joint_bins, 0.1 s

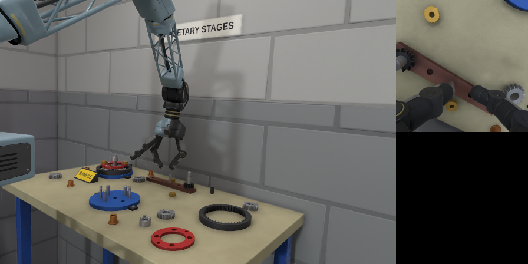R joints 27 50 24 90 -19 47 -99, 781 -113 96, -2 8 -100, -21 97 9, 22, tips 0 -24 176, 30 124 157, 0 21 178, -30 124 157. Torso joints 583. Base. Camera -239 -569 348, 94 31 -11, 32 -95 5

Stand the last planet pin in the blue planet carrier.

127 131 128 124 128 129 128 37 128 128 128 128 128 128 128 128 128 128 128 128 128 128 128 128
